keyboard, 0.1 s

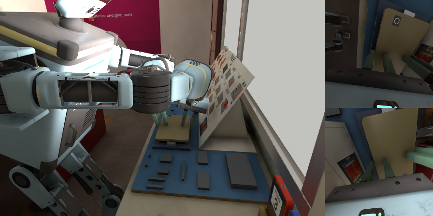R 83 402 743, -24 97 4, -96 -24 15, 25. L -20 402 759, 22 98 -3, 96 -22 -15, 24. Base. Camera 460, -2 40 92, 100 4 0

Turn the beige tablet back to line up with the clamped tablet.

R> x1 L> w1 x1
